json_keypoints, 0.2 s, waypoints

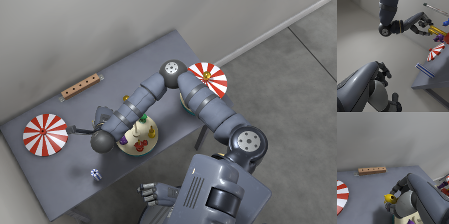R 538 -54 947, 27 8 -96, 48 -87 7, 10, tips 15 28 124, 16 62 126, 7 45 62, -10 43 56, -22 42 51. L 240 44 930, 51 61 -60, -63 -21 -75, 25, tips 16 -19 107, 17 -75 107, 6 -43 74, -10 -40 66, -21 -39 59. Base. Camera 104 154 2216, 19 -30 -94, -77 -63 4
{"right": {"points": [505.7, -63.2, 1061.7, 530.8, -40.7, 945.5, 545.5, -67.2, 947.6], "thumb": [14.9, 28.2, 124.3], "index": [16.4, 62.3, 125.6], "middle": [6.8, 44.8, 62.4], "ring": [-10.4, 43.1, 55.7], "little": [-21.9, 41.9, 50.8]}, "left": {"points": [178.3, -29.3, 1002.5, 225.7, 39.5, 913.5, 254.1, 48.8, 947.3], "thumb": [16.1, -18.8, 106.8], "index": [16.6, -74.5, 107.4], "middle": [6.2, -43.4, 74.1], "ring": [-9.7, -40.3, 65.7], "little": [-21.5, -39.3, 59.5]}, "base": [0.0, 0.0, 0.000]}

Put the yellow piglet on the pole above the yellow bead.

{"right": {"points": [485.7, -89.3, 1094.4, 506.6, -63.8, 978.6, 521.0, -77.7, 979.9], "thumb": [16.2, 43.9, 120.2], "index": [17.4, 47.6, 121.3], "middle": [6.8, 44.9, 62.5], "ring": [-10.2, 42.7, 55.8], "little": [-21.0, 40.6, 52.1]}, "left": {"points": [178.8, -29.6, 1002.6, 226.0, 39.0, 913.3, 254.5, 48.4, 946.9], "thumb": [16.1, -19.6, 106.8], "index": [16.3, -74.9, 107.8], "middle": [6.2, -43.6, 73.6], "ring": [-9.7, -40.5, 65.7], "little": [-21.3, -39.3, 59.5]}, "base": [0.1, 0.0, 0.000]}
